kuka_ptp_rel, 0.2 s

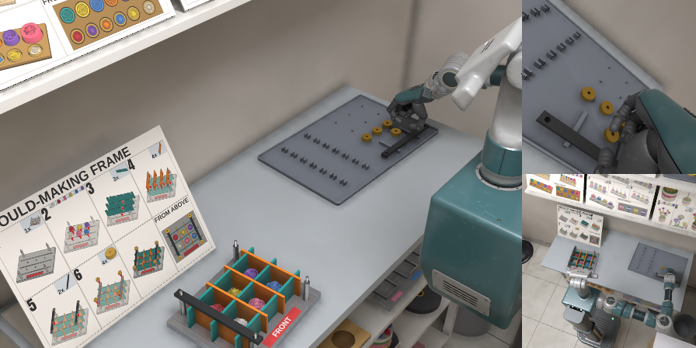R joints 79 95 -89 103 81 -44 13, 470 -470 65, -1 0 -100, 100 -1 -1, 11, tips 17 28 106, 17 65 107, 6 43 74, -10 40 66, -21 39 59. Torso joints 669. Base. Camera -220 868 1034, 53 -59 -61, -75 -66 -1

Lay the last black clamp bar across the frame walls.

PTP_REL {A1 -1.54, A2 -0.65, A3 -1.18, A4 -1.90, A5 0.20, A6 2.78, A7 -0.94}
GRIP(11.4)
